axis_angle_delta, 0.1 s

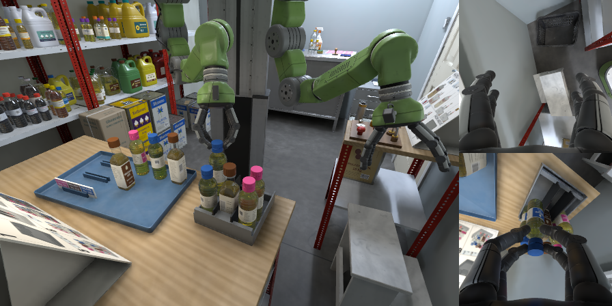R 455 50 194, 41 11 -91, -26 97 0, 13, tips 18 -15 146, 18 14 146, -18 19 145, -18 -19 145. L 421 484 173, 33 27 -91, -45 -80 -40, 126, tips 18 74 147, 18 -74 147, -18 -74 147, -18 74 147. Base. Camera 942 193 472, -83 -19 -52, -22 98 -1

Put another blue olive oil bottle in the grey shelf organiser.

right position: 0.3 0.0 -1.8; thumb: 0.0 0.0 0.0; index: 0.0 0.0 0.1; middle: 0.0 -1.3 -0.5; ring: 0.0 1.2 -0.5
left position: 0.0 0.0 0.0
base: 0.0 0.0 0.0
